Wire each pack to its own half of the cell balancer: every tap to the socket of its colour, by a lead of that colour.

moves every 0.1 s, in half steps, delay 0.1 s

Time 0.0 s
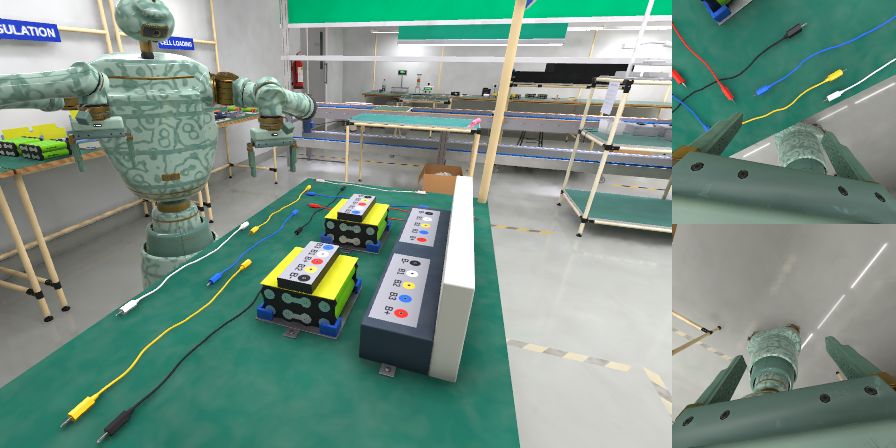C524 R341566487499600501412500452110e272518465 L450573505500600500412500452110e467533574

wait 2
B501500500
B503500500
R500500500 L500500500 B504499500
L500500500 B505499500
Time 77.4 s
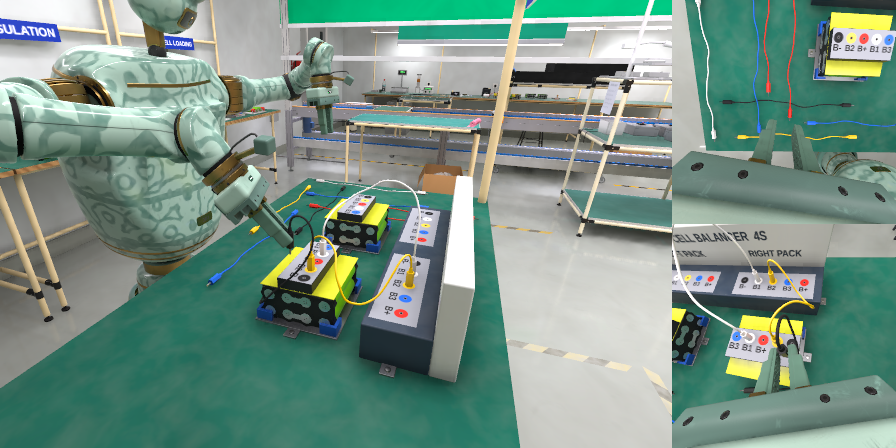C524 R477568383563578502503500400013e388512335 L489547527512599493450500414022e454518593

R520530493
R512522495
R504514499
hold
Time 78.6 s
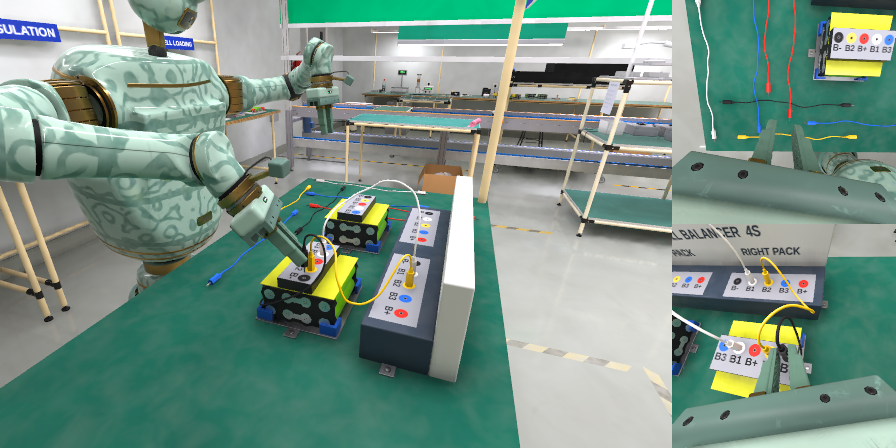C524 R482575381564577502503500400013e392515336 L489547527512599493450500414022e454518593

R500524500e506506500
R500516500e503506500
Re500502500
R499506498500500500500
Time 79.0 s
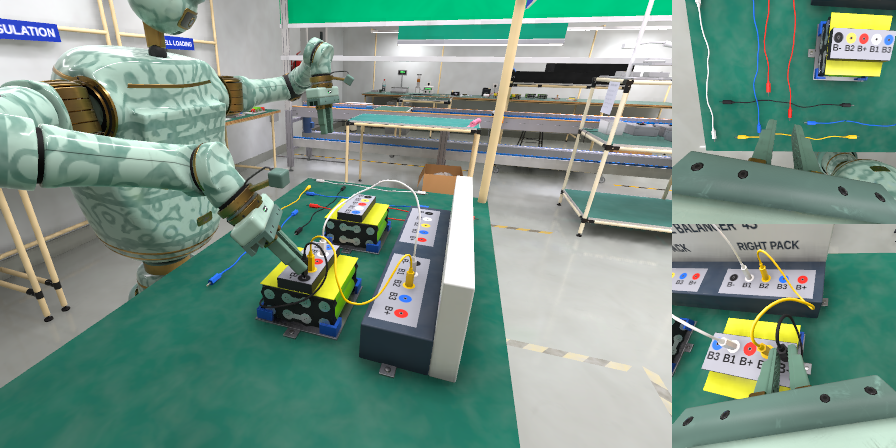C524 R482578381564577502503500400013e392517336 L489547527512599493450500414022e454518593

hold
hold
R500512500
R500520500
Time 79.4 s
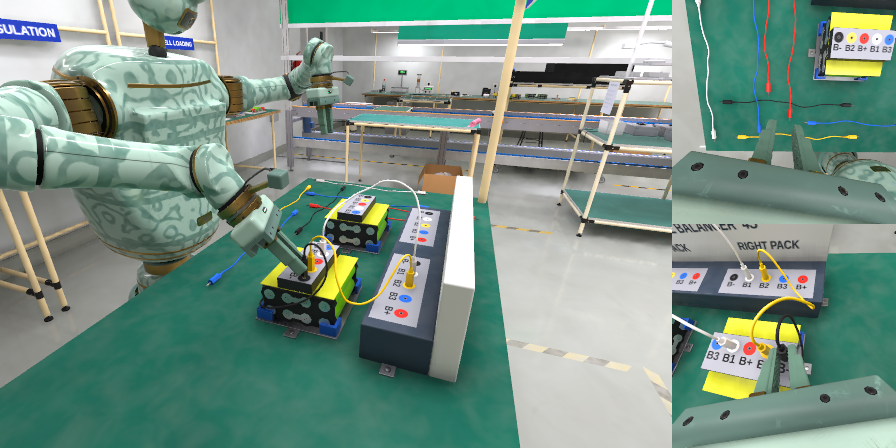C524 R482579381564576502503500400013e392517336 L489547527512599493450500414022e454518593

R500524500
R499528498
R499528498
hold
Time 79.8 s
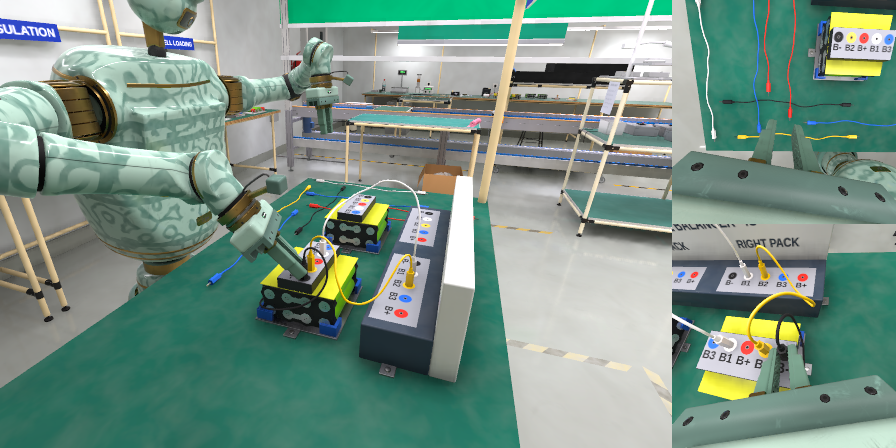C524 R482581381566575502503500400013e392518336 L489547527512599493450500414022e454518593

R500524500
R500522500
R500514500
R500506500
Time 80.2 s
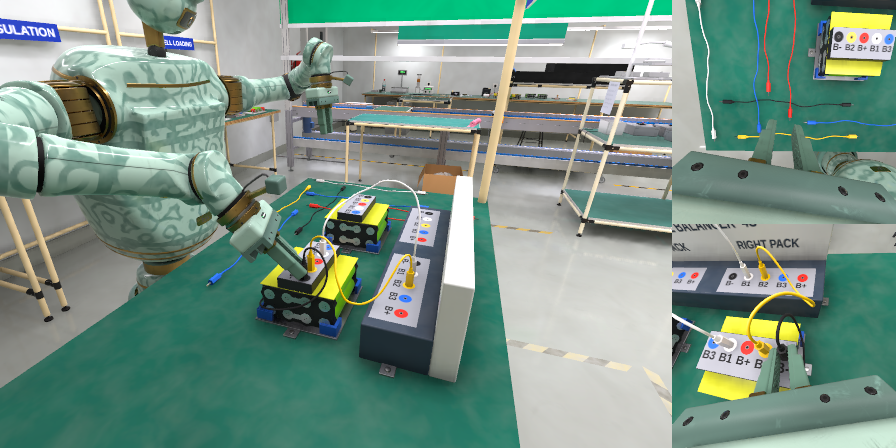C524 R482581381566575502503500400013e392519336 L488547527512599493450500414022e454518593

R500500500
R500498500
R500496500
hold
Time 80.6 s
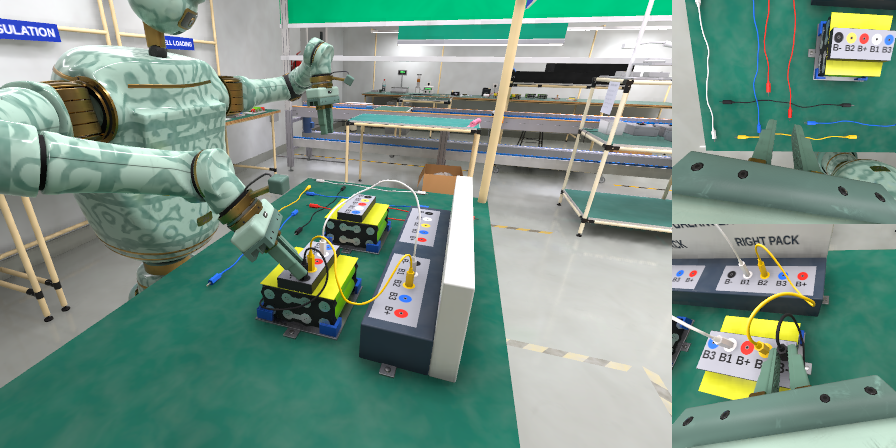C524 R482581381564577502503500400013e392518336 L489547527512599493450500414022e454518593

hold
R500496500500500500510
R500496500500500500507
hold
hold
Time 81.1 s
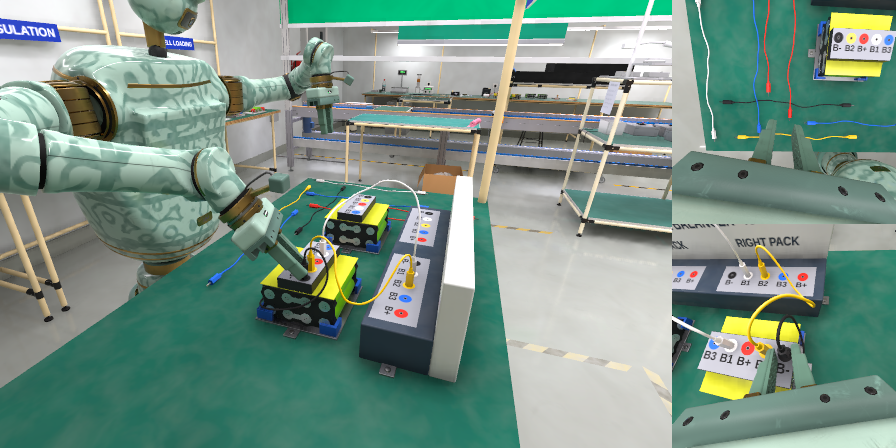C524 R482580381564577502503500400020e392518336 L489547527512599493450500414022e454518593

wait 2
R490476501
R480450501
R470424499
R463410503500500503500e465460499
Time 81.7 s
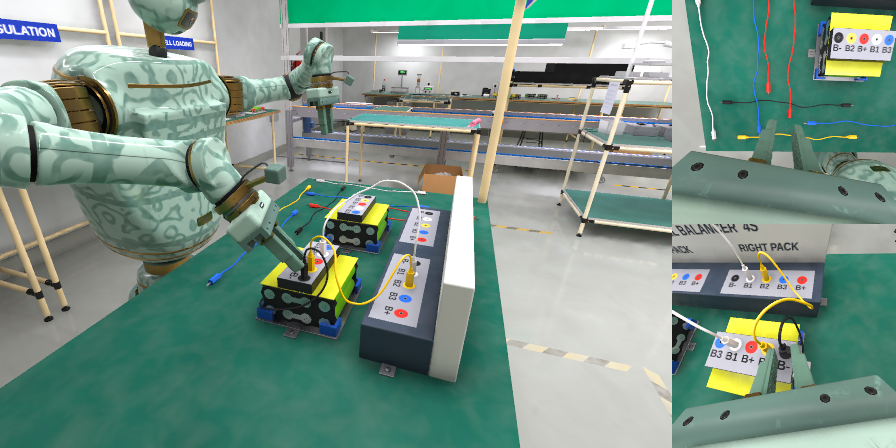C524 R480575381564577502503500400020e390516335 L489547527512599493450500414022e454518593

R459426519500504516500
R457450536499508527500
R461474541500514531500
R467492539502520530512
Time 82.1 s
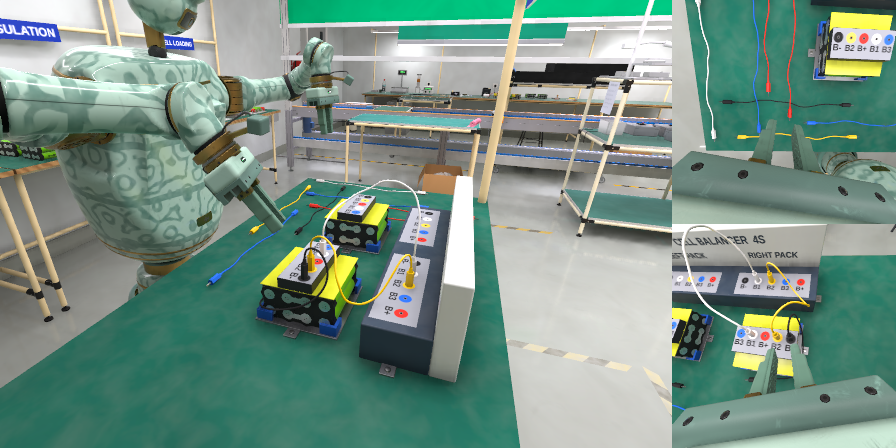C524 R471559385556583500500500400020e387506336 L489547527512599493450500414022e454518593

R476500534502524527500
R481500530502528524500
R481500527505530522500
R480498525507532520500
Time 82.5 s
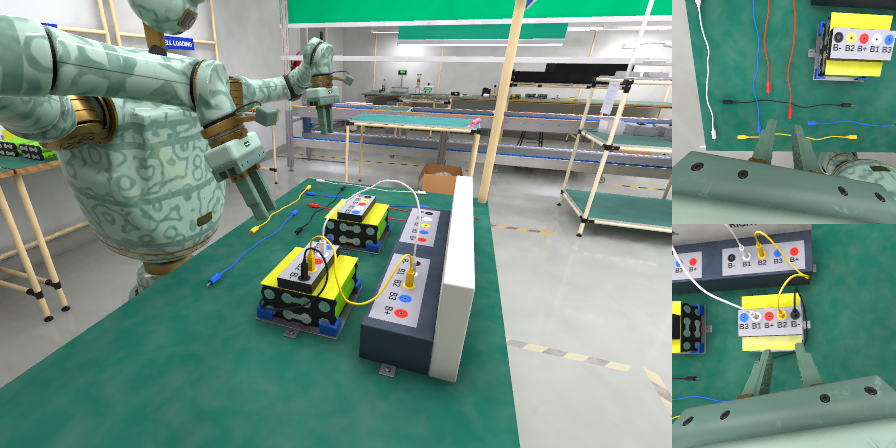C524 R465558392537593493482500402032e398496341 L489547527512599493450500414022e454518593

R480500523507532520500
R483500523507530520500
R481500524508530519500
R481498524510530518500
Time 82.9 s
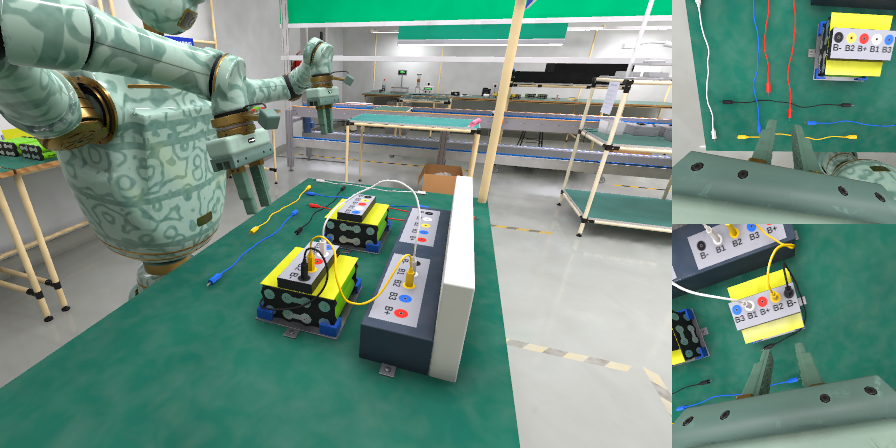C524 R461559397520597491459500409032e405489347 L489547527512599493450500414022e454518593

R481500524511530517500
R483500523511530517500
R483500523513530515500
R481500524515530514500
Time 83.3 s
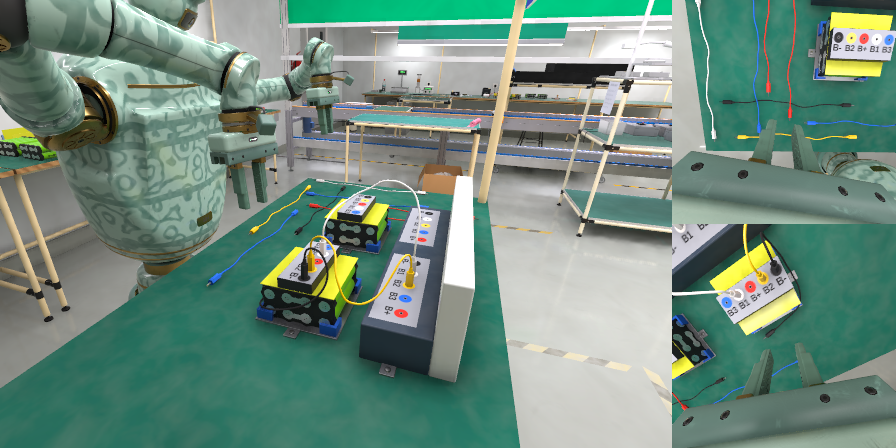C524 R457558402506600495439500421032e408485351 L489547527512599493450500414022e454518593

R480500523515532514500
R483500523515532514500
R484502524516530513500
R482502526518530511540
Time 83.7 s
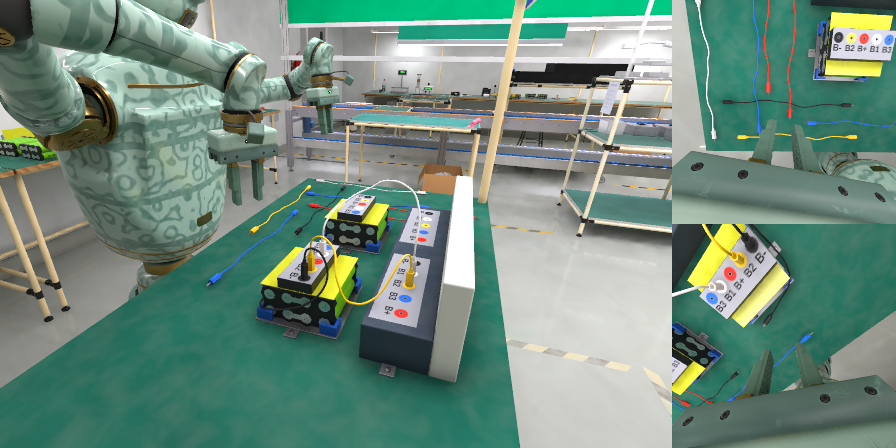C524 R453559407495600506422500438032e409484352 L489547527512599493450500414022e454518593

R481504524519530510540
R485506523518530508540
R488510523518532508528
R491514523519532507500
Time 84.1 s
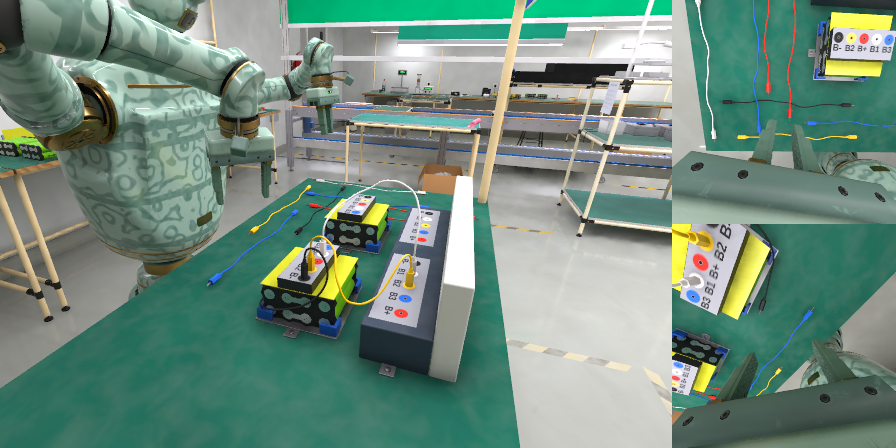C524 R450560413491597521409500458091e407486350 L489547527512599493450500414022e454518593

R497520518521530506500
R506522510520530504500
R514522504521530503500
R516524500521532503500
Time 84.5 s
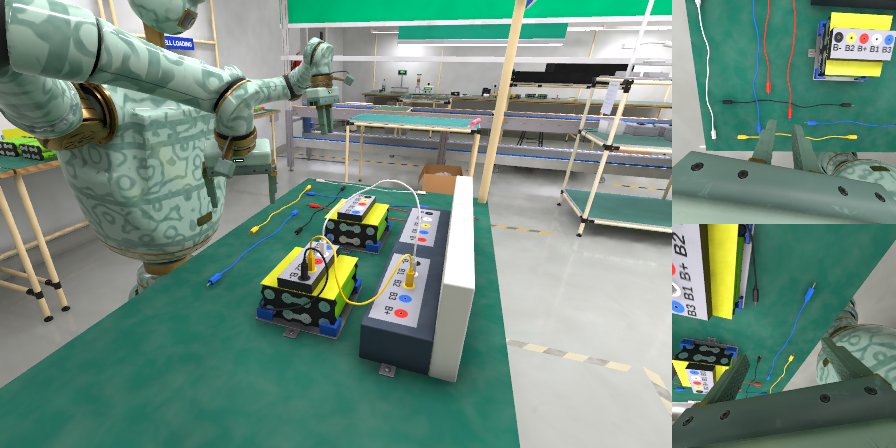C524 R450564417493593537402500481100e405492346 L489547527512599493450500414022e454518593

R514524498520532502500
R514524498520530499500
R513524500521530497500e472528479
R510526499520532496500e472528482
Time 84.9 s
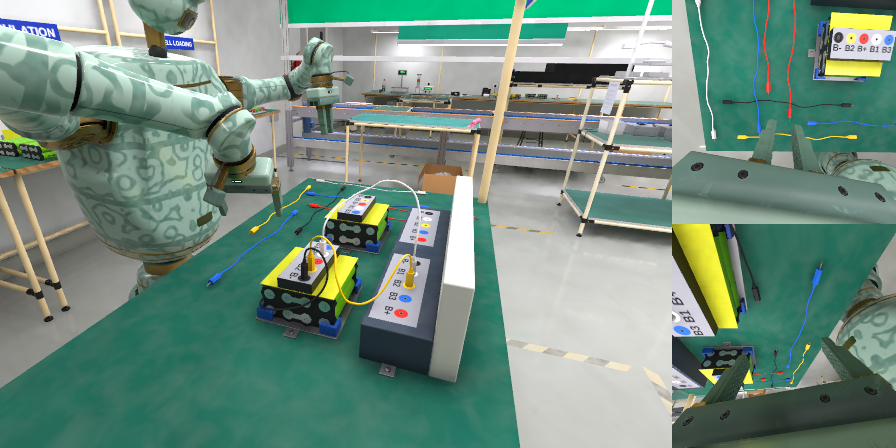C524 R453569417502586551400500504100e401500342 L489547527512599493450500414022e454518593

R508528501517532496500
R506530500517532496500
R506532500519532494500
R505540503518530493500
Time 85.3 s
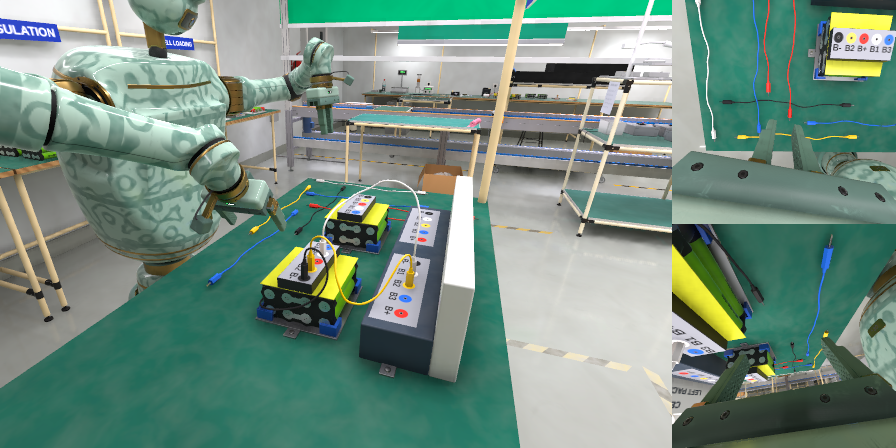C524 R456575417518577561404500528100e395506338 L489547527512599493450500414022e454518593

R504548505513526494500
R501552507510522494500e503532497
R498546507e503540497
R497532505502504499500e500536497
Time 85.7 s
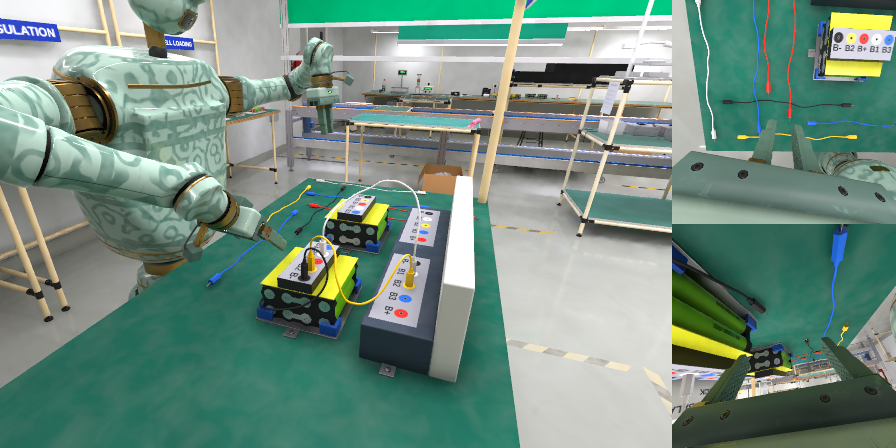C524 R457586418534569564412500547100e394513336 L489547527512599493450500414022e454518593

R498518501e499524498
R500508500e496516498
hold
hold
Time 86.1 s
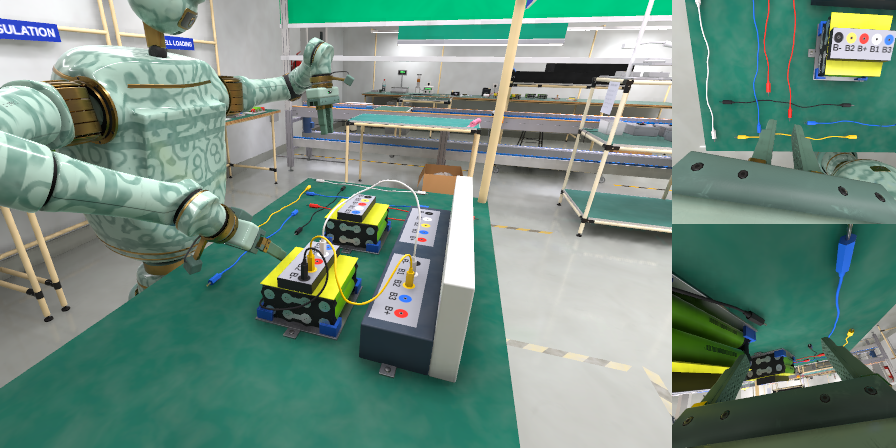C524 R456590419535568564413500549100e394519336 L489547527512599493450500414022e454518593

hold
R496512501e497516500
R493528501e497528500
R493542501498502501500e500536500
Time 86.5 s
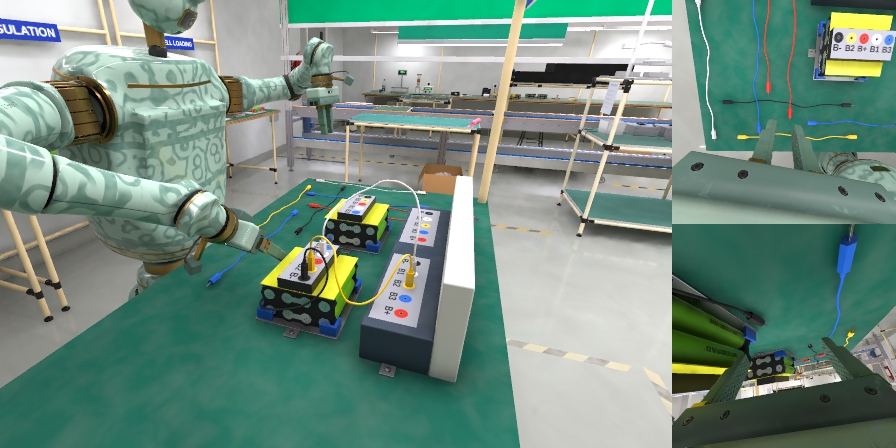C524 R456592419536568564413500549100e393520336 L489547527512599493450500414022e454518593

R498548501496504501500e500548503
R500544500e497546503
R499534498e497532503
R499524498e500520503
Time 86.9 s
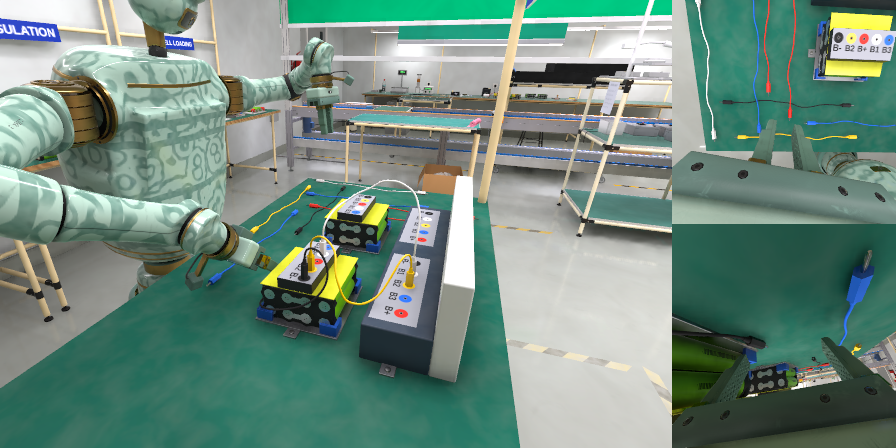C524 R456601419536570562413500550100e393529336 L489547527512599493450500414022e454518593

R500514500e498514501
R500506500e498508501
Re498504501
hold
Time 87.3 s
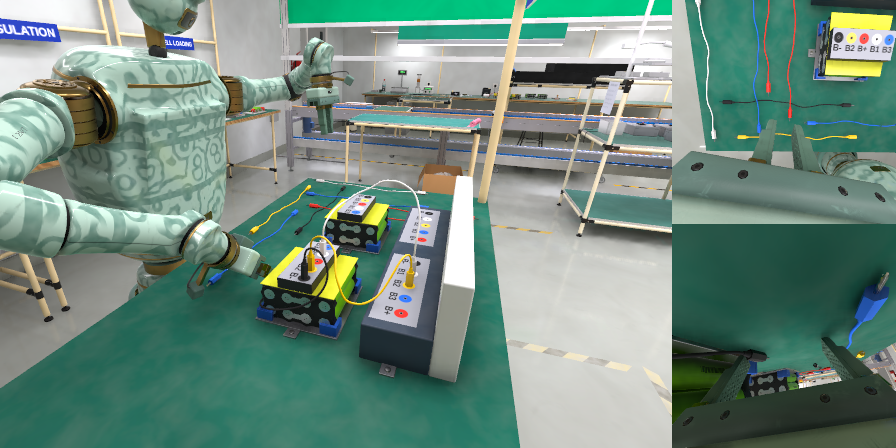C524 R456605419536570562413500550100e393533337 L489547527512599493450500414022e454518593

R497500500500500500478
hold
hold
R500498500
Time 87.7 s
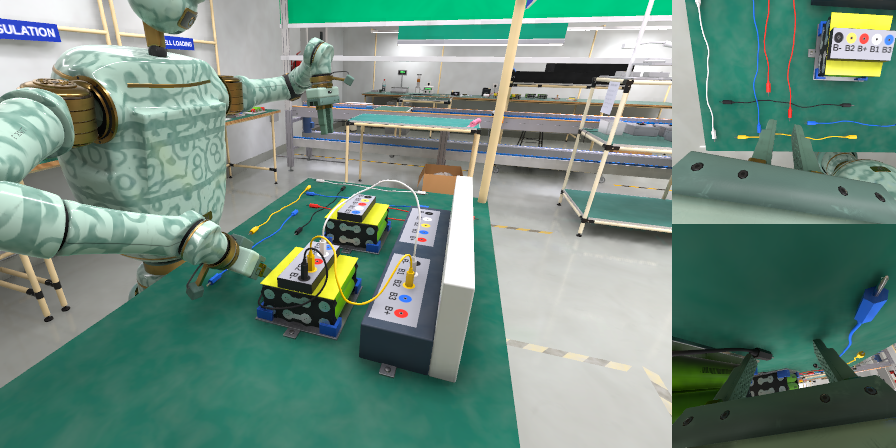C524 R455605419536570562413500550078e393533337 L489547527512599493450500414022e454518593

R500498500500500500477
hold
hold
hold
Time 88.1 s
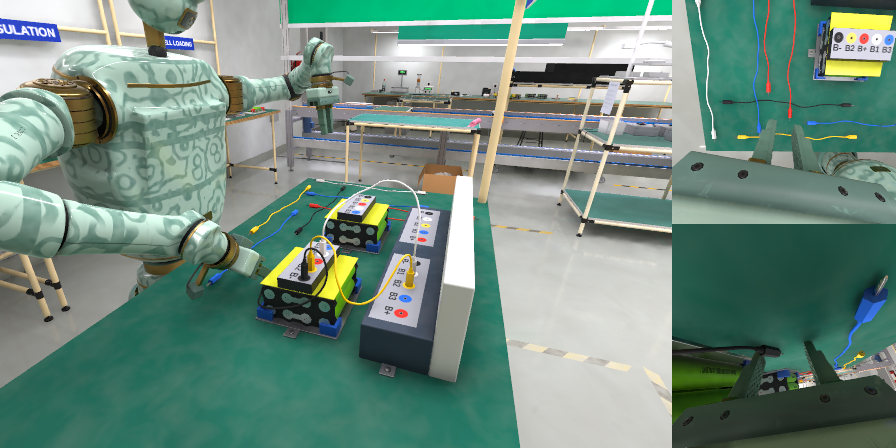C524 R455605419536570562413500550055e393533337 L489547527512599493450500414022e454518593

R500500500500500500479
hold
hold
R498498501500500500492
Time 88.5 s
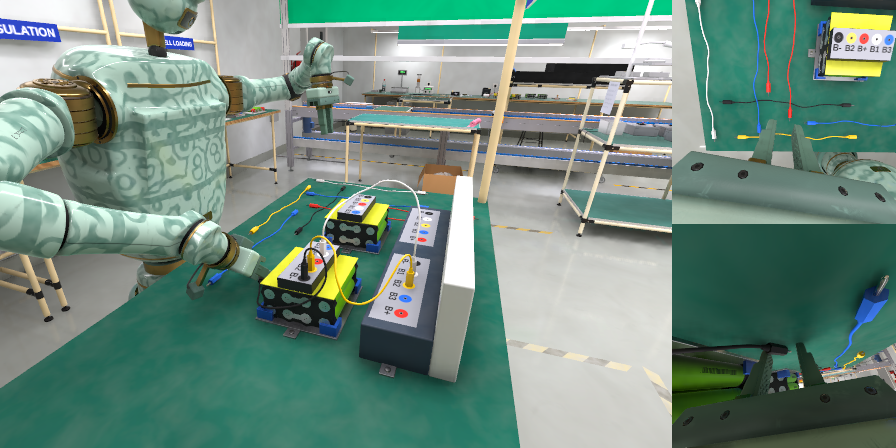C524 R456605419536570562413500550034e393533337 L489547527512599493450500414022e454518593

hold
hold
R500500500
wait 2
R502498499498496501514
R505498496497492503512
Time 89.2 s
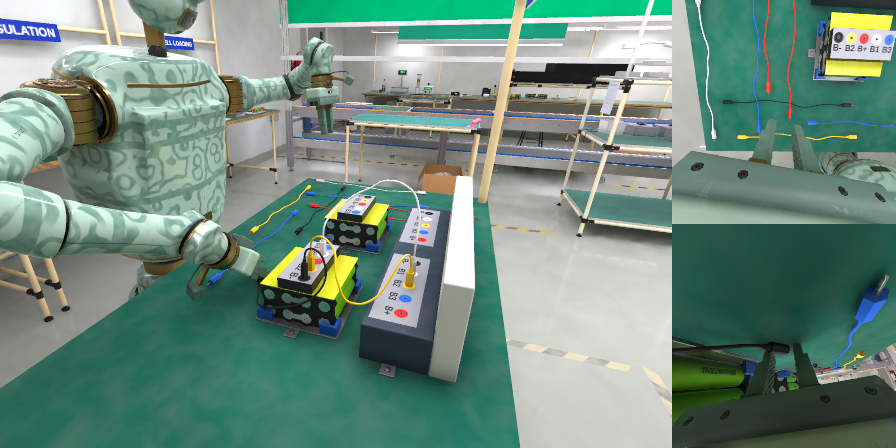C524 R456605419536570562413500550026e393533337 L489547527512599493450500414022e454518593

R501500492497490503500
R495502488497490503496
R495506491498494501500
R497508497
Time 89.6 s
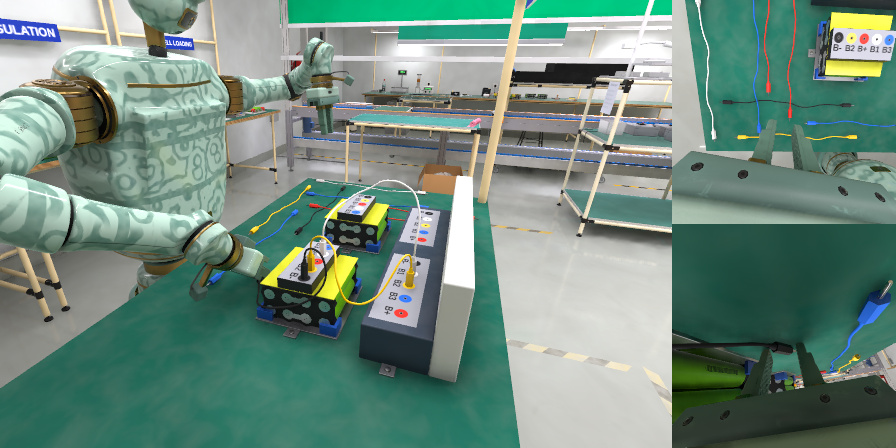C524 R456605417531572563410500544034e395530337 L489547527512599493450500414022e454518593

R499508498
R499508498499498498467
hold
R500510500498500501500
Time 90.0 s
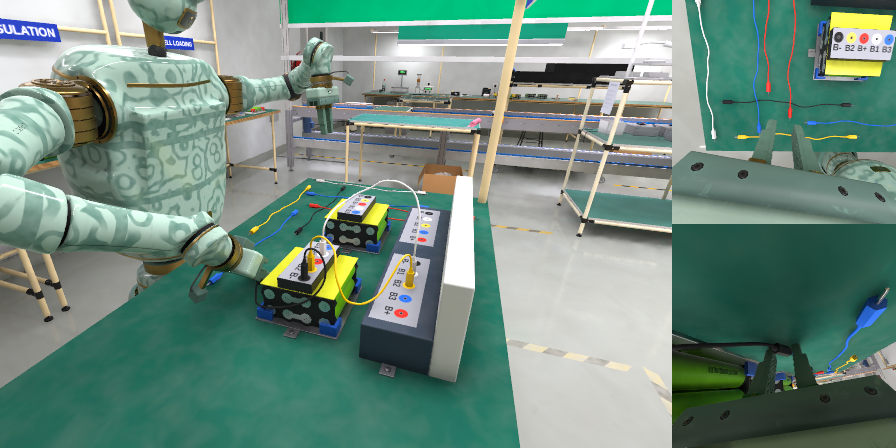C524 R455605417530571563410500543013e394531337 L489547527512599493450500414022e454518593

hold
hold
hold
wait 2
R499484498
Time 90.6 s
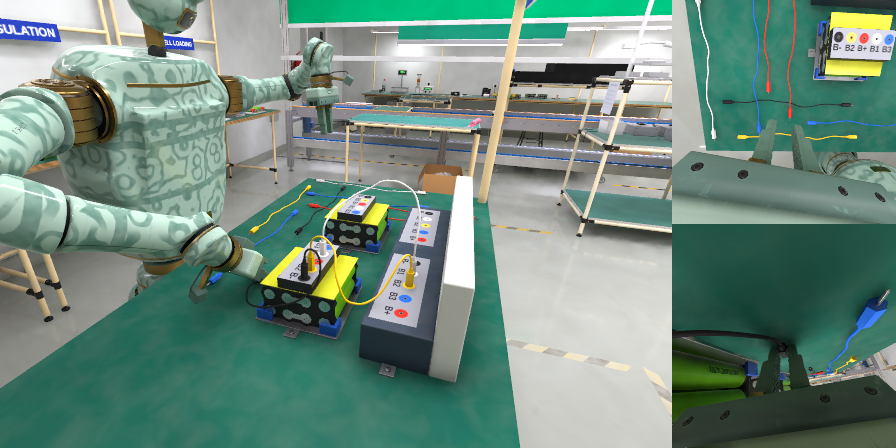C524 R455605417530571563410500543013e394531337 L489547527512599493450500414022e454518593

R496454498
R496418498496498501500e481454490
R493398495491494502500e484442493
R494390492485490507500e489438496
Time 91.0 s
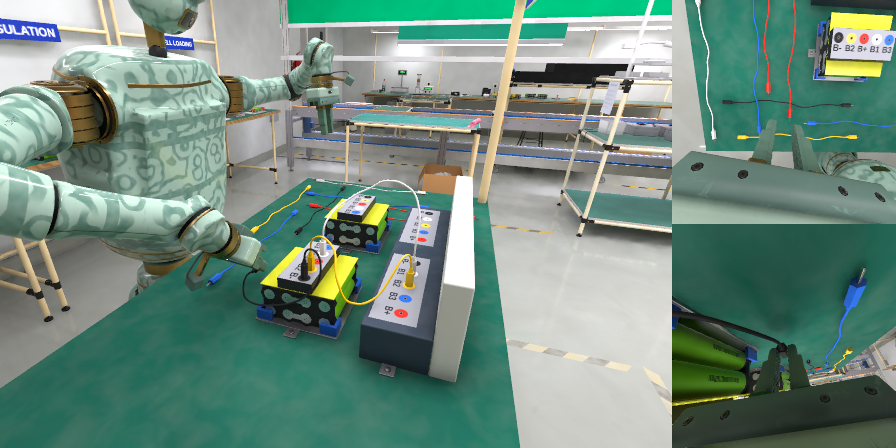C524 R455596416529573562409500542013e392526336 L489547527512599493450500414022e454518593

R494392490479486510500e504432505
R496398483475482511500
R496408480472478511500
R498412476469478510500
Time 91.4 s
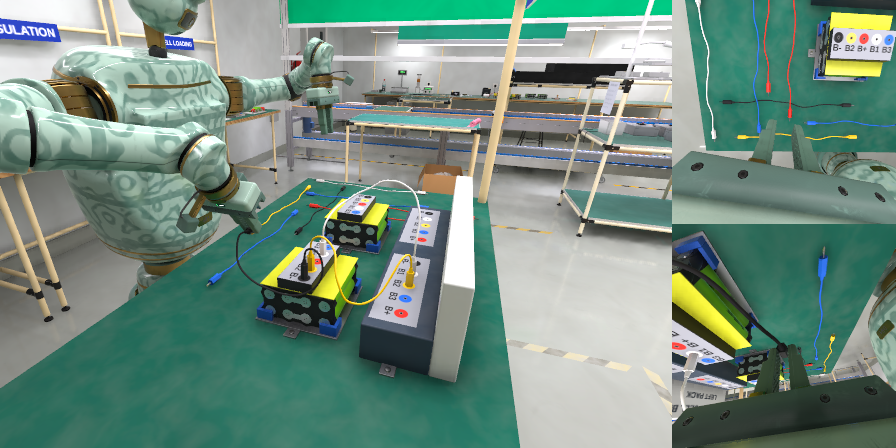C524 R454573413519583553406500533013e391511336 L489547527512599493450500414022e454518593

R501414470468478509500
R506418464468478506500
R513426460468480506500
R532432460467480505500
